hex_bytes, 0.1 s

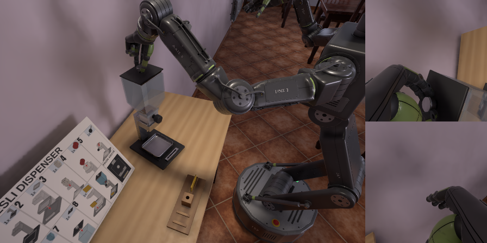R 362 327 1192, -75 63 -21, -32 -6 95, 96, tips 15 -12 123, 21 106 124, 4 106 125, -13 107 122, -28 104 102. L -146 341 635, -26 96 -12, 39 -1 -92, 20, tips 15 -28 124, 24 -63 125, 6 -62 125, -10 -43 56, -22 -41 51. Base. Camera 762, -1 69 73, 100 1 0

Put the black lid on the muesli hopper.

8008008008008008000008008008008008008008008008008008008008008008008077FD81081B7BF7F9F2B800800800800800800800800800800800800800800800800800800
